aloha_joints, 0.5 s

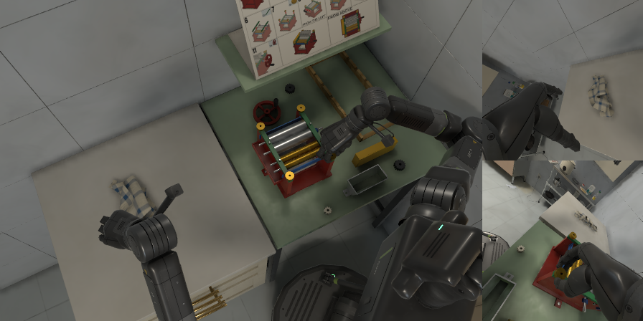R joints -29 61 39 129 93 -78 -32, 279 -347 147, 0 0 -100, 60 80 0, 18, tips 15 30 124, 24 63 125, 5 64 125, -10 43 56, -22 42 51. L joints 89 22 -47 75 49 -102 36, 596 152 387, 0 0 -100, -100 0 0, 96, tips 15 12 123, 21 -106 124, 4 -106 125, -13 -107 122, -28 -104 102. Torso joints 381. Base. Camera 241 254 1329, 22 -36 -91, -89 -45 -3
[1.557, 0.376, -0.827, 1.316, 0.849, -1.786, 0.622, 1.00, 0.015, 0.012, 0.123, 0.021, -0.106, 0.124, 0.004, -0.106, 0.125, -0.013, -0.107, 0.122, -0.028, -0.104, 0.102, -0.514, 1.059, 0.681, 2.251, 1.627, -1.369, -0.562, 0.19, 0.015, 0.030, 0.124, 0.024, 0.063, 0.125, 0.005, 0.064, 0.125, -0.010, 0.043, 0.056, -0.022, 0.042, 0.051, 0.381, 0.000, 0.000, 0.000]

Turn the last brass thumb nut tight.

[1.557, 0.376, -0.827, 1.316, 0.849, -1.786, 0.622, 1.00, 0.015, 0.012, 0.123, 0.021, -0.106, 0.124, 0.004, -0.106, 0.125, -0.013, -0.107, 0.122, -0.028, -0.104, 0.102, -0.514, 1.059, 0.682, 2.252, 1.626, -1.371, -0.561, 0.31, 0.015, 0.023, 0.124, 0.024, 0.070, 0.125, 0.005, 0.072, 0.125, -0.010, 0.041, 0.060, -0.022, 0.040, 0.053, 0.381, 0.000, 0.000, 0.000]
